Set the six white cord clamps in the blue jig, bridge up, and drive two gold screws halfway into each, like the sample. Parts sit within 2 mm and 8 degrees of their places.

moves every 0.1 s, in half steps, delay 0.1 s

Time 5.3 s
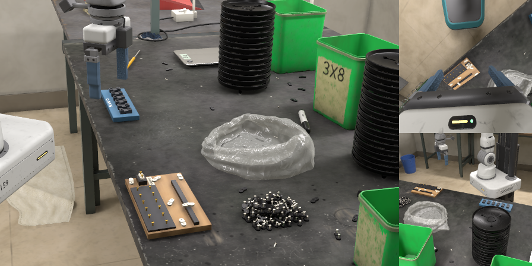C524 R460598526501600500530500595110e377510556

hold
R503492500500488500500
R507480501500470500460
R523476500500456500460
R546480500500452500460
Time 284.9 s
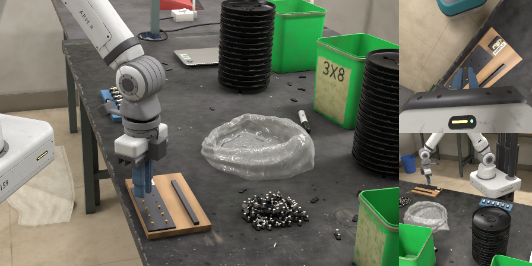C524 R479642500502600499548500588012e416523534

hold
R500506500
R500512500498500499500
R500514500
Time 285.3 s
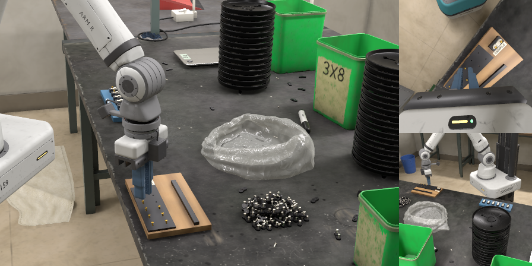C524 R479643499502600499548500588012e417523533

R500512500
R500510500
R500508500
R500506500
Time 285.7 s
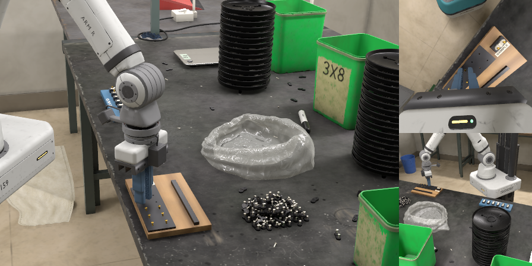C524 R479645500502600499548500588012e418524533

R500504500500500500497
hold
hold
R500498500500500500497
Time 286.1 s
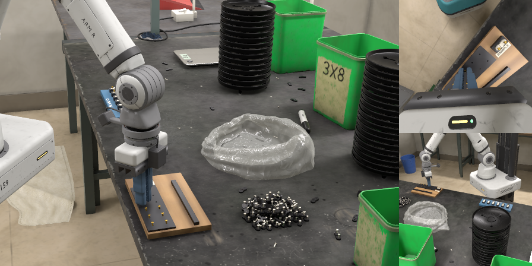C524 R479646500502600499548500588007e418524533

hold
hold
R500500500
hold
R500500500500500500509
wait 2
R500500500500500500509
R500500500500500500509
R500500500500500500509
R500500500500500500509
R500500500500500500509
R500496500500498500505
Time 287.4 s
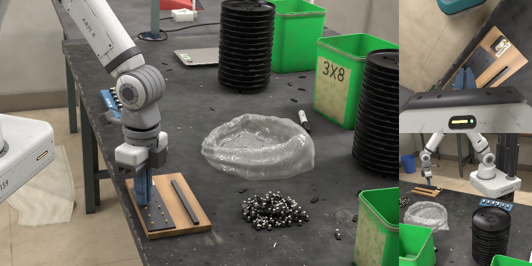C524 R479646499502600499548500588004e418524533

R500484500
R498470503500494500500
R494456521500464500500
R490450543502428501500
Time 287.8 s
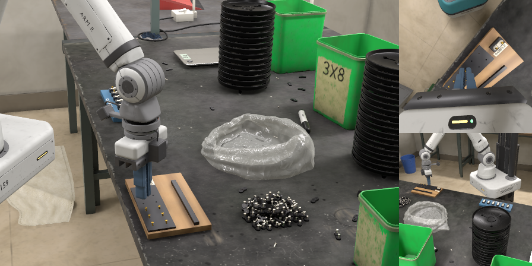C524 R478640501502600499538500592004e415522535

R484450573502410501500
R477458598502408501500
R472466618500406500500
R470472626500406500500
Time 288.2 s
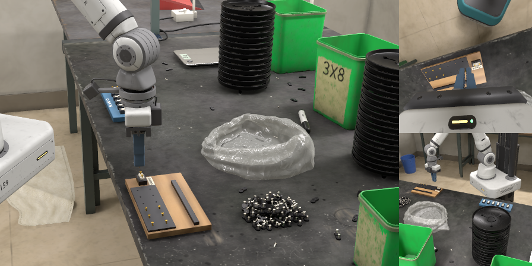C524 R474631521502600500472501596004e404516546

R469480631502406501500
R468484632502408501500
R468488632502408501500
R467490634502406501500
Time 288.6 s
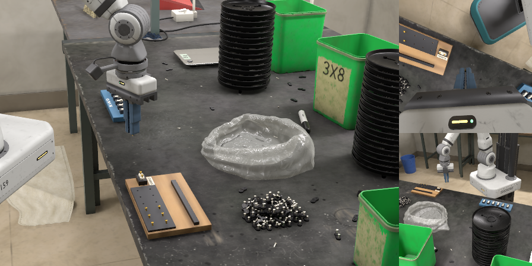C524 R468628548501600500418501557004e394512555

R470494634502406501500
R470498634502408501500
R470500634502408501500
R469502635502406501500
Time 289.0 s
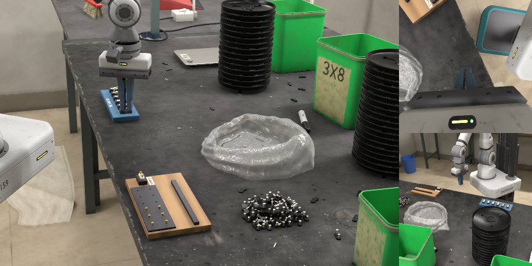C524 R461627576500600500400500492004e389512560

R469504635502406501500
R470506634502408501500
R469510631502408501500
R472514628503408500500
